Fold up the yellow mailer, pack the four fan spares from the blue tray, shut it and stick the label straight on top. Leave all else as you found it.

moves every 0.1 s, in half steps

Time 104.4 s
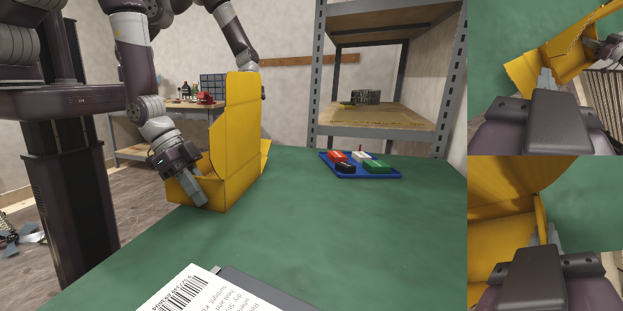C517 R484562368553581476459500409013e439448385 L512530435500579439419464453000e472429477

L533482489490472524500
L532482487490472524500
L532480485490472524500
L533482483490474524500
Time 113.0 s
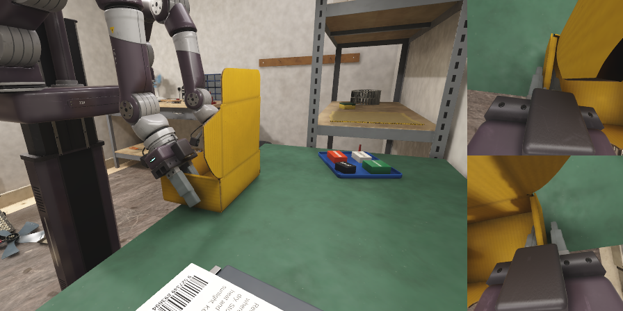C517 R481560366554580474456500410025e438446384 L505560417554580474456500410013e454450449

R448494467500510498500 L464494461500510500500
R466498478 L475498474
R486500490 L490500489
hold
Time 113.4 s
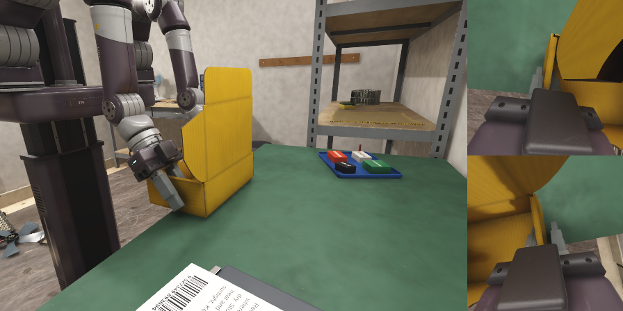C517 R474560361553580472453500412025e435445380 L500560411553580472452500412013e451449446

hold
B501500500
B507500500
B518500501
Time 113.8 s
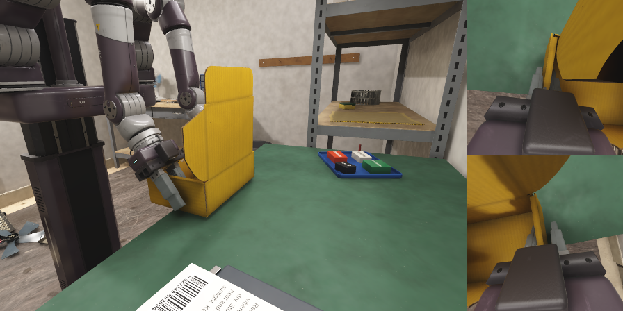C517 R475560361553580471452500412025e436445380 L500559411553580471452500412013e452449445

B531500501
B542501501
B551501502
B556501502
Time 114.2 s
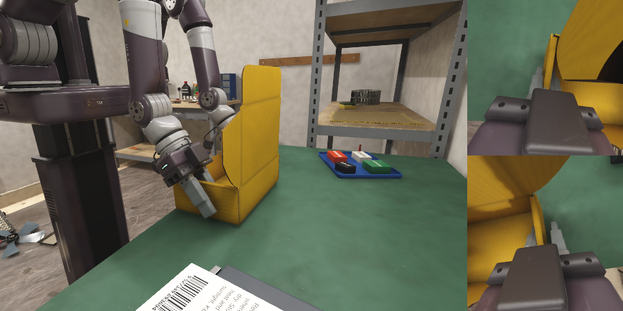C517 R493560353553580472453500412025e452446373 L519560403553580472453500412013e467450439

B559500502
B557500502
R496496501500500500500 B552501502
B544501502
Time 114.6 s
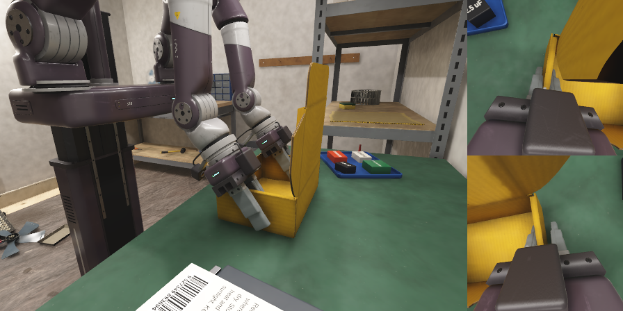C517 R516560343553580472453500412025e474445363 L541560393553580472453500412013e489449429

B534500502
B522500501
B509500500
hold
